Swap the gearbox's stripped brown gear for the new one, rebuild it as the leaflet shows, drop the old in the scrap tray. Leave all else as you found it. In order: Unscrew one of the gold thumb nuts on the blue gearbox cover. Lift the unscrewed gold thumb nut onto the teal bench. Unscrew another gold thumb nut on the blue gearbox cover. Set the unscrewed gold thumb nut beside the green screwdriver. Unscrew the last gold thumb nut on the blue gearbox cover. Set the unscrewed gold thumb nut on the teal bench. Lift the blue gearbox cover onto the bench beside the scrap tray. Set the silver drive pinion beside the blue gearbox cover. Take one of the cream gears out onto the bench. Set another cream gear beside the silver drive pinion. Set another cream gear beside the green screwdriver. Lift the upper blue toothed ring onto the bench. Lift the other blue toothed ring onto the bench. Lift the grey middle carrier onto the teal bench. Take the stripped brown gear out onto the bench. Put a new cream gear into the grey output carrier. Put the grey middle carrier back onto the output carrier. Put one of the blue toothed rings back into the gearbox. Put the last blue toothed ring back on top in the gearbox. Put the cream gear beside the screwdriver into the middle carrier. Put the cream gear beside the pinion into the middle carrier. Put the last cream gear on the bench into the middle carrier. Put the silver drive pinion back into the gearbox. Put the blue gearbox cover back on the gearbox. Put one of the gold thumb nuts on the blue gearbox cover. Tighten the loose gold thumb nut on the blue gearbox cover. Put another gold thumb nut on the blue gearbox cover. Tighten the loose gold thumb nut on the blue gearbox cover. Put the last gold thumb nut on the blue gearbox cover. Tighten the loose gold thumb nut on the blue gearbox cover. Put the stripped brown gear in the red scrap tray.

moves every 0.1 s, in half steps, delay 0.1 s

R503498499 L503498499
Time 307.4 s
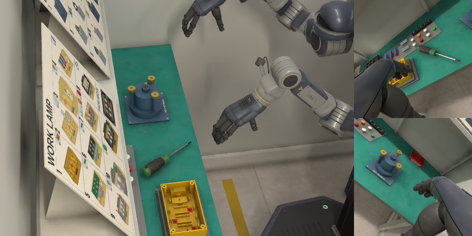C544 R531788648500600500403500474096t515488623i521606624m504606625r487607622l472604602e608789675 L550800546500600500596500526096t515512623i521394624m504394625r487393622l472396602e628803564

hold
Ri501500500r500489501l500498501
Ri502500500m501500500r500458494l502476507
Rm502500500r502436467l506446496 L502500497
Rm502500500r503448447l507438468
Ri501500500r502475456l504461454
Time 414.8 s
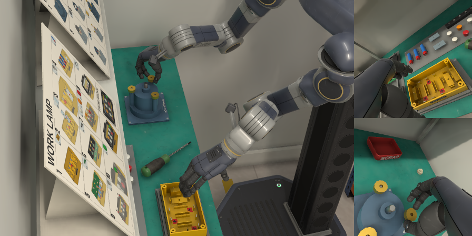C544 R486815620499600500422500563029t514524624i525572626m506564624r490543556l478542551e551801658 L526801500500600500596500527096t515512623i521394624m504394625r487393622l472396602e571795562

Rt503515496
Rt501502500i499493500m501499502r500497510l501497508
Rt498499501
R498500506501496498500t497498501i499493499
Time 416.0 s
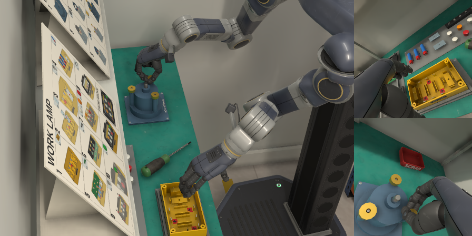C544 R486816620500600500401500512000t528550616i522554622m506553620r490540562l479540555e561801667 L526801500500600500596500527096t515512623i521394624m504394625r487393622l472396602e571794562

R511498505500388500500t491504500i500490498m502499502l500500498
R511502505501386498500t490496503i501495499m501508504r500501497l500501498
R512502508501386498500t489491505i501496499m500510504l500501498
R509502511500388500500t488486506i500496499m500510504
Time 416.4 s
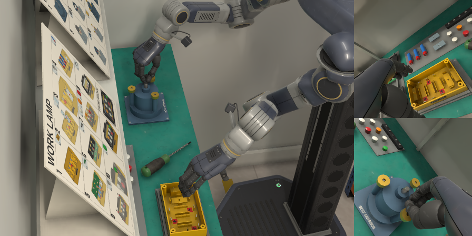C544 R485816620500600500417500443000t528555616i522560625m506546619r490540559l479539553e562791682 L526801500500600500596500527096t515512623i521394624m504394625r487393622l472396602e571794562

R506502513498388499500t489483508i500493499m500502503r499501499l500501499
R504502515500386500500t488472510i501500500m501507503r500499507l500499506
R502502518500386500500t485466511m501508503
R501502517500412500500t483459511m501514503
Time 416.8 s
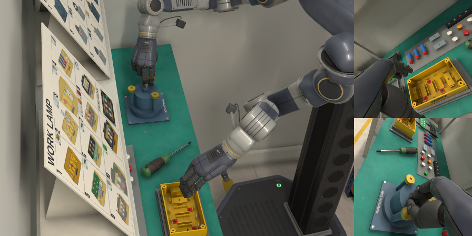C544 R487815619500600500496500400000t526558614i524564626m505551622r490541558l478540552e548780686 L527801500500600500596500527096t515512623i521394624m504394625r487393622l472396602e571794562

R495502518502458501500t482453511i499497499m501513503
Rt482448510r500500502l500500502
R497502505500504500500t482446509m500499500
Rt482447509
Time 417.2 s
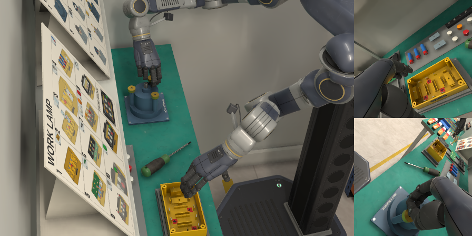C544 R489815618500600499535499406000t520555615i524563625m507566626r491540564l478539558e539776683 L527801500500600501596500527096t515512623i521394624m504394625r487393622l472396602e571794562

hold
Rt484454505m500498500
Rm500499500
R485506523t485448502i500507500m500506500
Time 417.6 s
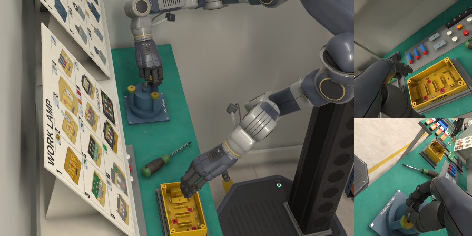C544 R490814616501600498533498406002t518546620i524562625m506563625r491540566l478539559e539776682 L527801500500600501596500527096t515512623i521394624m504394625r487393622l472396602e571794562

R485496523t485447502m500507500
R483488522501502503500
R486492522502506501500t485451501m500503500
R498498506498512499500t498492499
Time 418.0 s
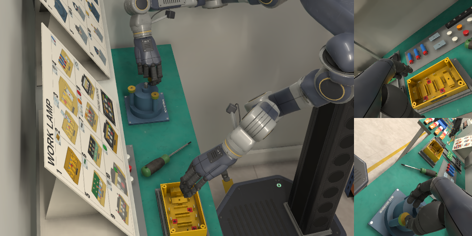C544 R488812618500600499531499405040t508514625i524569625m506569625r491540566l478539559e539775683 L527801500500600500596500527096t515512623i521394624m504394625r487393622l472396602e571794562

R503486499499524502500t507521502
R505482496499534502500t510526502e524506514
R504486498502536501500t509519500
R502490501502536501500
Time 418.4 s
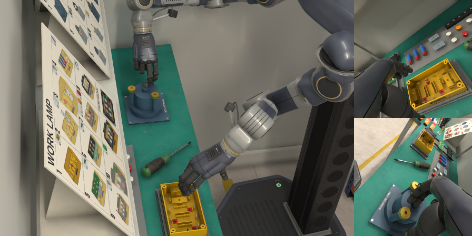C544 R487811619500600498514498401040t510514625i524569625m506570625r491540566l478539559e543777685 L526801501500600500596500527096t515512623i521394624m504394625r487393622l472396602e571795562

R499492502500536500500
R499494502500538500500
R501494503500538500500
R502494501500536500500
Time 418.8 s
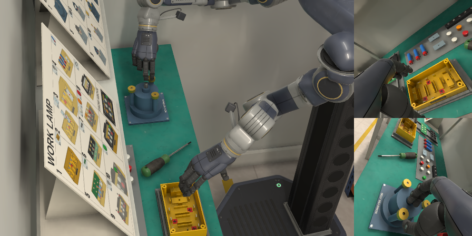C544 R487809620500600499486499401032t514523624i524569625m506570625r491540566l478539559e549779687 L526801501500600500596500527096t515512623i521394624m504394625r487393622l472396602e571795562

R502494501502536501500e521506504
R499494502502538501500
R499496502500538500500
R501496503500536500500
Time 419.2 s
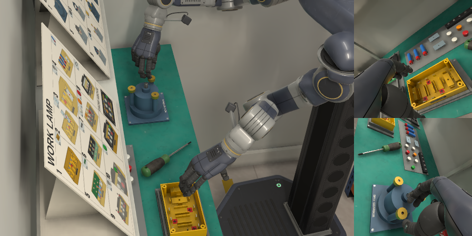C544 R487808620499600500459500409032t514523624i524569625m506570625r491540566l478539559e554781688 L526801501500600500596500527096t515512623i521394624m504394625r487393622l472396602e571794562

R501496503502536501500
R499498502502538501500
R499498502500538500500e509508497
R501498503500536500500
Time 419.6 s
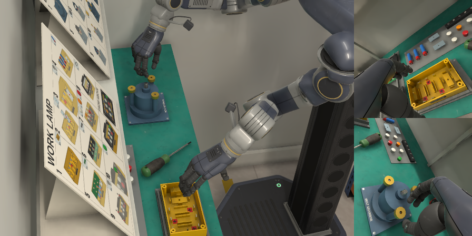C544 R486808621499600500435500424032t514523624i524569625m506570625r491540566l478539559e558785687 L526801501500600500596500527096t515512623i521394624m504394625r487393622l472396602e571794562

R499498504500536500500
R499498502501536498500
R499500502503538499500
R499500502502538501500
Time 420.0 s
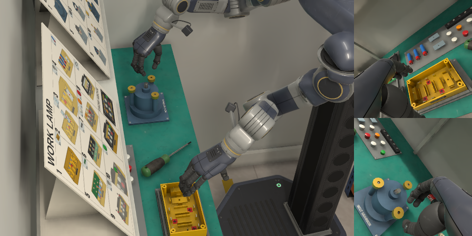C544 R485808622500600500417500445032t514523624i524569625m506570625r491540566l478539559e559787685 L526801501500600500596500527096t515512623i521394624m504394625r487393622l472396602e571795562

R501498503500536500500
R499498504500536500500
R498500503500536500500
R499500502501534498500
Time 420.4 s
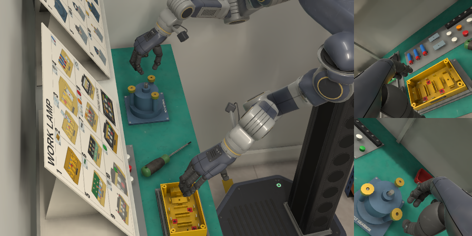C544 R485808623500600500405500470032t514523624i524569625m506570625r491540566l478539559e559790681 L526801501500600500596500527096t515512623i521394624m504394625r487393622l472396602e571795562

R501500503503530499500e483502489
R501500503502522501500
hold
R503498499500502500500
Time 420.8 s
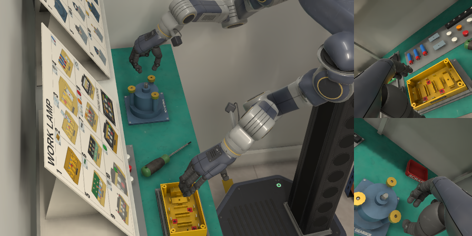C544 R484808624500600501400501492032t514523624i524569625m506570625r491540566l478539559e557792678 L526801501500600500596500527096t515512623i521394624m504394625r487393622l472396602e571794562

hold
hold
R501500498
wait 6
R504498498
R505496496
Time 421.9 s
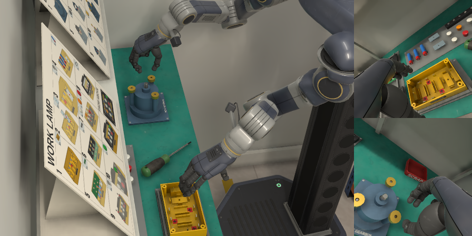C544 R484808624501600501400501493032t514523624i524569625m506570625r491540566l478539559e557792678 L526801501500600500596500527096t515512623i521394624m504394625r487393622l472396602e571794562

hold
R503498499
hold
hold
R506496494
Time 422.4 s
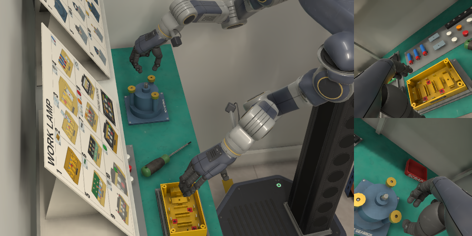C544 R484808623501600501400501493032t514523624i524569625m506570625r491540566l478539559e556792678 L526801501500600500596500527096t515512623i521394624m504394625r487393622l472396602e571794562

R512494489
R513492487
R512494486499500502500
R508496491
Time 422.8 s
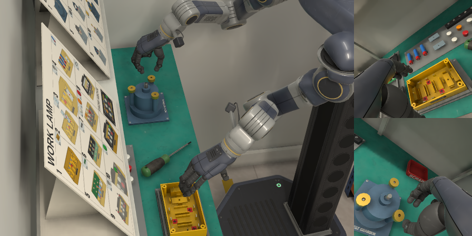C544 R486807622500600500400500493032t514523624i524569625m506570625r491540566l478539559e556792678 L526801501500600500596500527096t515512623i521394624m504394625r487393622l472396602e571794562

hold
R503498499
hold
R503500499
R502516497
R503536495
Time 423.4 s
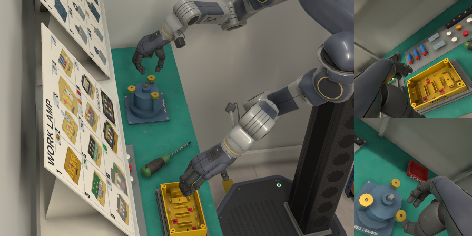C544 R487807621500600500400500493032t514523624i524569625m506570625r491540566l478539559e556792677 L526801501500600500596500527096t515512623i521394624m504394625r487393622l472396602e571794562

R502540497
R503534499e520508499
R503520499e511502502
Re503500499
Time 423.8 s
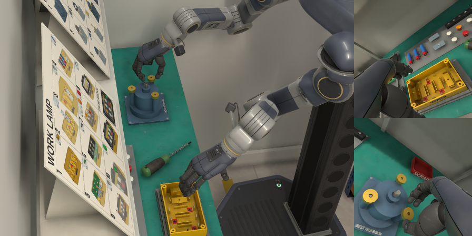C544 R487815620500600500400500493032t514523624i524569625m506570625r491540566l478539559e561795676 L526801501500600500596500527096t515512623i521394624m504394625r487393622l472396602e571795562

hold
hold
R503498499500496500500m500499500
R503498499500490500500t501502500i500499500m500498499
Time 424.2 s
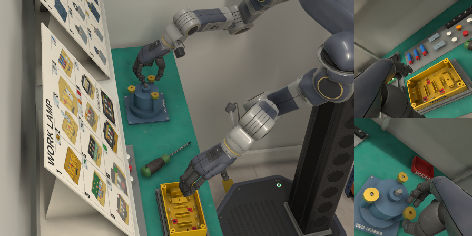C544 R487815620500600500400500493032t514523624i524569625m506570625r491540566l478539559e562795676 L526801501500600500596500527096t515512623i521394624m504394625r487393622l472396602e571794562

R502498501500476500500t501510498i500495499m500494498r500501498l501500499
R502500501500460500500t500501500i500500501m499500500r500501501l501500501
R502500501500430500500i500501501m500502501
R499500504500412500500t499499501i500503500l500500501
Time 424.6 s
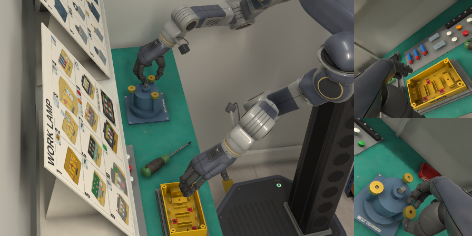C544 R487816620500600500405501469027t515525624i524568625m506567625r491540565l479539559e563793679 L526801501500600500596500527096t515512623i521394624m504394625r487393622l472396602e571794562

R496498521499438502500
R496498531
R509496511
R524496485500500500500e507500500
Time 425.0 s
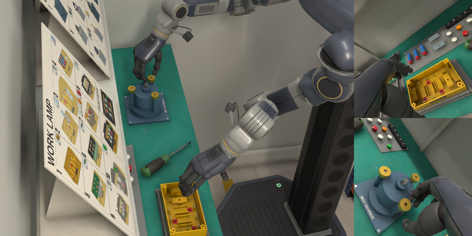C544 R486816625500600500422500437030t515524625i524569625m506569625r491541566l479539560e564785688 L526801501500600500596500527096t515512623i521394624m504394625r487393622l472396602e571794562

R532498471e504504498
R534500470i500497500
R538500479i500496500
R542500492m500496499
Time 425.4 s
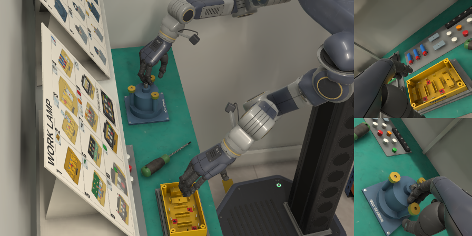C544 R491815620499600500422500437032t515524625i524570625m506573626r491541566l479539560e566786688 L526801501500600500596500527096t515512623i521394624m504394625r487393622l472396602e571795562

R530500513i500499500m500492498
R515500532i500501500m500490498
R497500541i500501500m499489497
R479500546m498488497
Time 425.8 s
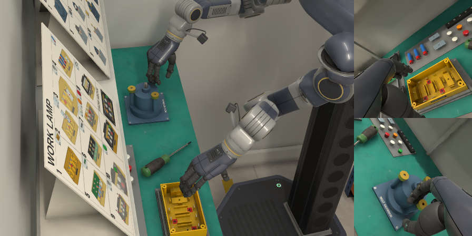C544 R497815621500600499423499436033t515524625i524569625m509576627r491541566l479539560e572787688 L527801500500600500596500527096t515512623i521394624m504394625r487393622l472396602e571795562

R467500553m496487496
R459500559m494485496
R446500556m492484495
R435502551m490482494
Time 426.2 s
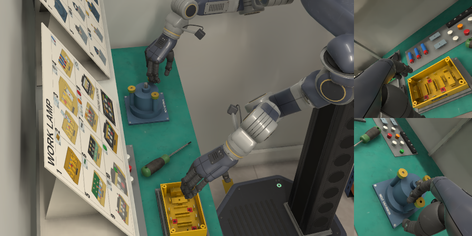C544 R496815623502600498426500432034t515524625i524569625m515577627r491541566l479539560e571785689 L527801499500600501596500527096t515512623i521394624m504394625r487393622l472396602e571794562

R436502542m489480493
R463506519i497494499m492472491
R506500477i497490499m499499500
R525492462i499498500m501509504e494504494
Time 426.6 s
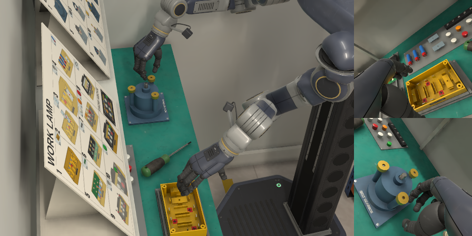C544 R486816627501600500423500436024t515524625i524570625m504557620r491541566l479539560e566784690 L525801502500600500596500526096t515512623i521394624m504394625r487393622l472396602e571794563

R531494461m502511505
R530498462m502507503
R503500485i501494499m501503501
R479500503i501498499m501498499
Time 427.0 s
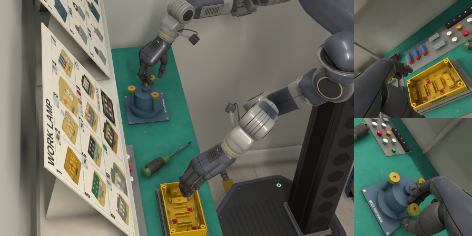C544 R491815620499600500422500437031t515525625i523570626m506572626r491541566l479539560e565786688 L526801500500600500596500527096t515512623i521394624m504394625r487393622l472396602e571794562

R478500507i501500500
Ri500501500m500499500
R500498500
hold
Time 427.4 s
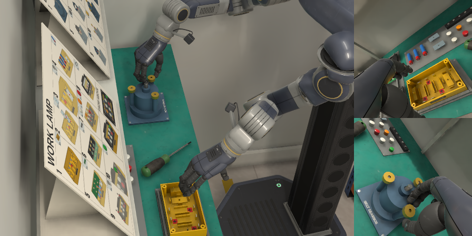C544 R487815621500600500422500437030t515524625i524569625m506570625r491541566l479539560e562785688 L526801501500600500596500527096t515512623i521394624m504394625r487393622l472396602e571794562

hold
R503500499500504500500
R503500499500508500500
R501498498500516500500
